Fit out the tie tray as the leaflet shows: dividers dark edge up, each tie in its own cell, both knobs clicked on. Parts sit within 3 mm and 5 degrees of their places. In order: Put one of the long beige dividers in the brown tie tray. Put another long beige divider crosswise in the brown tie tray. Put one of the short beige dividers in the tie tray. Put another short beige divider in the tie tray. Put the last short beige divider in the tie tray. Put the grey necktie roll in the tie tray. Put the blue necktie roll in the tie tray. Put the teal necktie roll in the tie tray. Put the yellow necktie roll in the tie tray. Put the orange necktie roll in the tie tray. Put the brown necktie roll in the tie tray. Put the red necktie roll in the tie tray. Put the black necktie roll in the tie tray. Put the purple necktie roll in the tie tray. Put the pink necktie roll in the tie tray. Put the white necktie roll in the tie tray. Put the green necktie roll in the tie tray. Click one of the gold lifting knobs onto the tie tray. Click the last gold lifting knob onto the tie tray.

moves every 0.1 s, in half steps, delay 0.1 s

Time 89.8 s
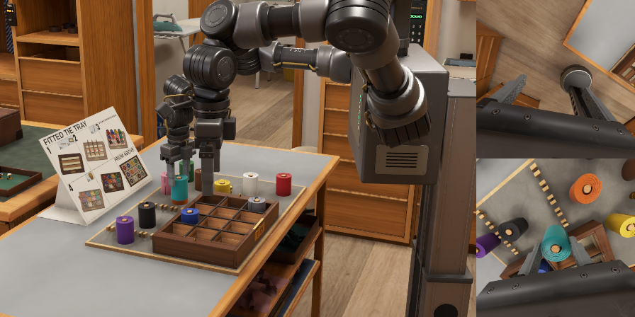C520 R457691731499600500563500577053e507594756 L487615540500600500507500600110e548535526

R616492489e540490566
R616492489e539490560
R611492487e532494545
R606496490e529500538
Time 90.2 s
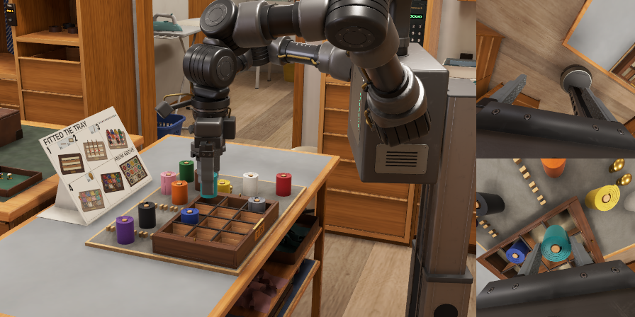C520 R480688729499600500563501577053e515591771 L487615541500600500507500600110e548535526

R576506493e518504525
R546520496
R518516497
R506508499
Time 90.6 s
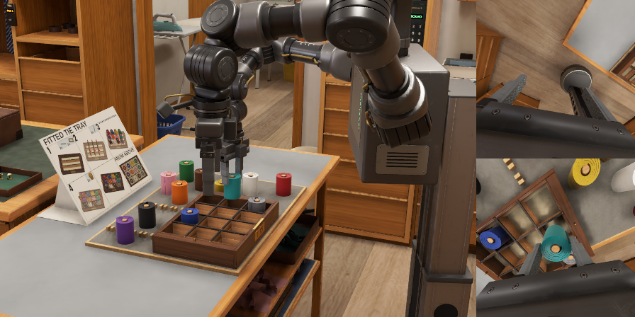C520 R496689728499600500563500577053e519592776 L487615541500600500507500600110e548535526

hold
hold
hold
hold
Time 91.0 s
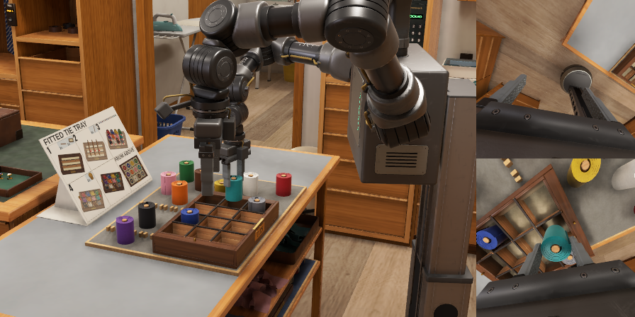C520 R496690728500600500563500577053e519593776 L487615540500600500507500600110e548535526

hold
hold
R500520500
R500540500
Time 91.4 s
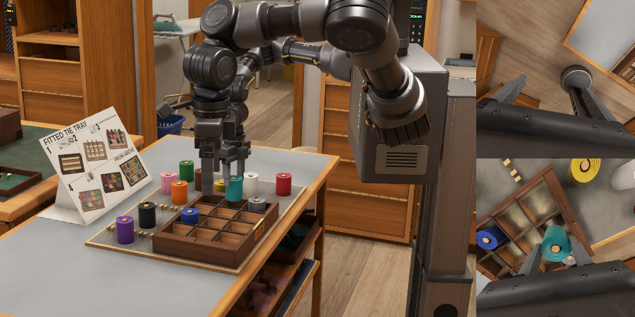C520 R496690728500600500563500577053e519593776 L487615541500600500507500600110e548535526

R502558500
R500562500
R500554500
R500536500
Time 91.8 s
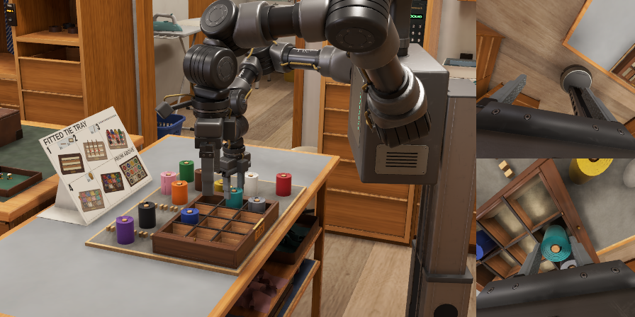C520 R496702728500600500563500577053e518600775 L487615541500600500507500600110e548535526

R500518500
R500506500500500502512
hold
hold
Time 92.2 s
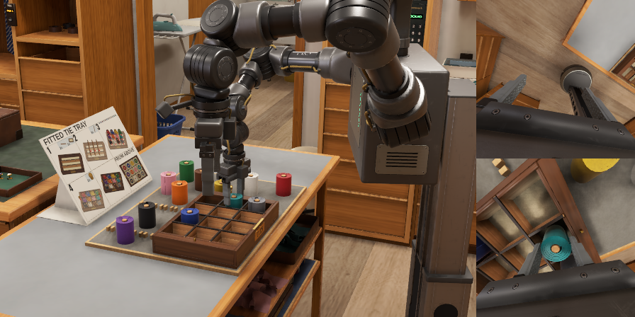C520 R497705728499600500563500577053e518604775 L487615540500600500507500600110e548535526

hold
hold
hold
hold
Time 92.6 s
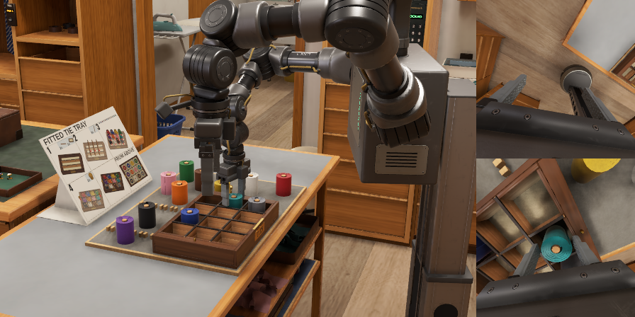C520 R496706728499600500563500577065e518604775 L487615541500600500507500600110e548535526

hold
R500482500
R500464500
R499448504500502500500
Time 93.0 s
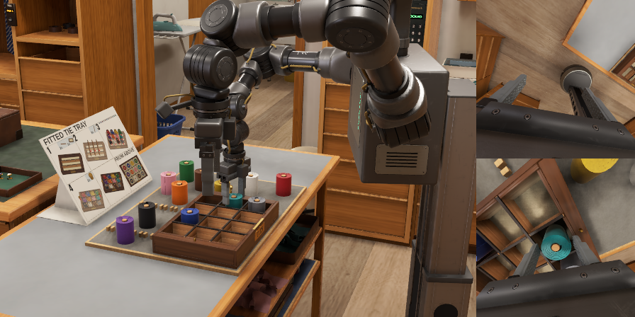C520 R496703728499600500563500577065e518603775 L487615541500600500507500600110e548535526

R498444514500504498505e511456514
R489462540500508498500
R481488570500514500500
R475508593500520500500
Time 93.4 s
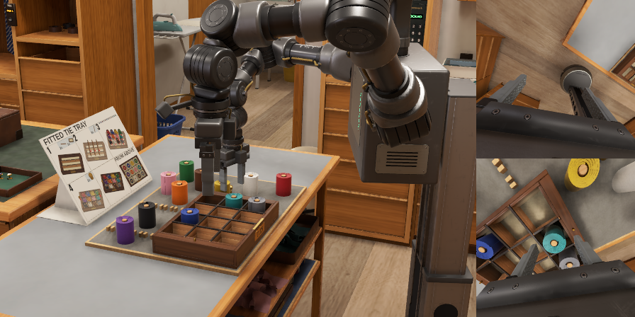C520 R495694733500600500566500575070e520596778 L487615540500600500507500600110e548535526

R473512602500522500500
R471512604500522500500
R474508598500520500500
R479506579500516500500
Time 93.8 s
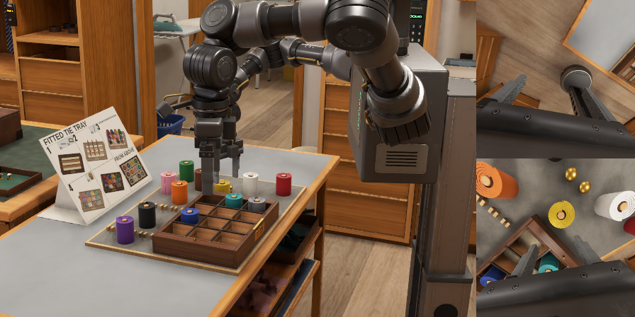C520 R489697753500600500577500564070e528597787 L487615541500600500507500600110e548535526

R486504551500512500500e512496510
R492502528
hold
hold
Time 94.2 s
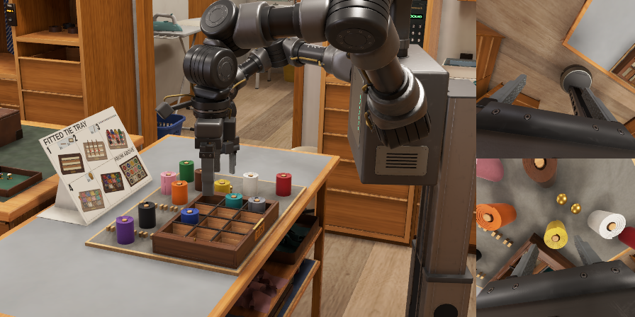C520 R487697763500600499581500558070e532597790 L487615541500600500507500600110e548536526

hold
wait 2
R500510498
R500522498
R500536500
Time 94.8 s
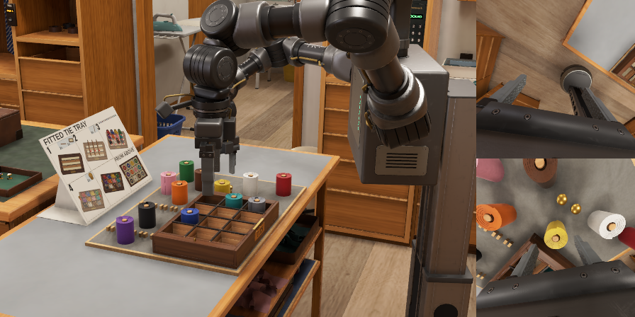C520 R487698763500600500581500558070e532597790 L487615541500600500507500600110e548536526

R500544502
R500540502
R502532500
hold
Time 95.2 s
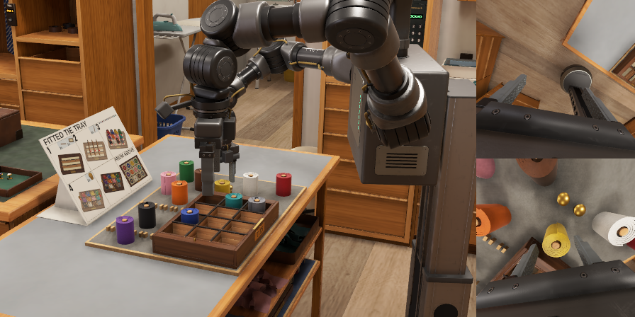C520 R487706763500600500581500558070e530602788 L487615541500600500507500600110e548536526

R500506498
hold
R500500500500500502474
hold
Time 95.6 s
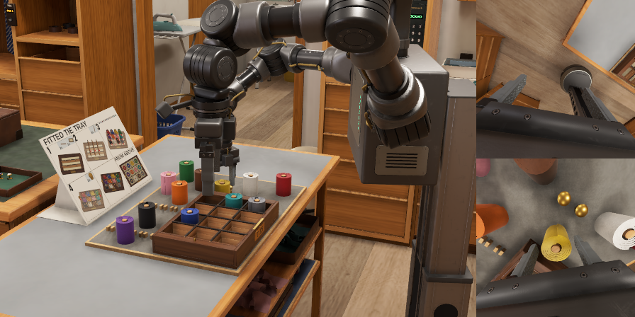C520 R487708762500600500581500558070e530603788 L487615541500600500507500600110e548536526

hold
hold
hold
hold
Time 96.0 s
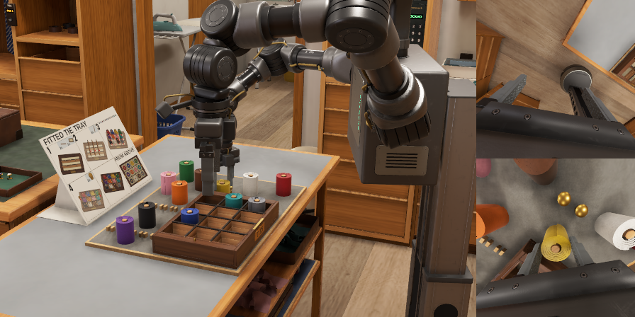C520 R487708763499600500581501558053e530603788 L487615541500600500507500600110e548536526

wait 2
R500480500
R500458500
R500426498
R498408490
